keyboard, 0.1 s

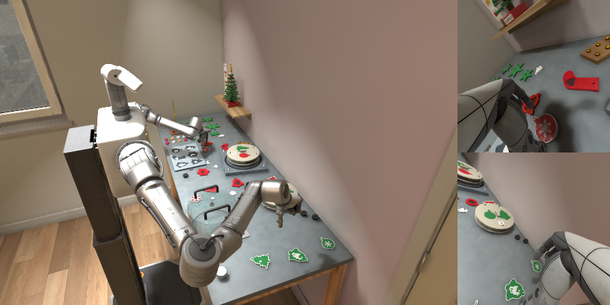R 199 813 833, 0 100 0, 71 0 71, 52, tips 11 4 134, 17 98 136, 7 47 80, -11 43 71. L -198 991 1741, 0 100 0, -19 0 -98, 44, tips 12 -9 134, 16 -92 135, 7 -47 80, -11 -43 71. Base. Camera 1845, -2 52 85, 100 3 0

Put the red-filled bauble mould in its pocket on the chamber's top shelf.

R> x1 L> f6 q1 x1
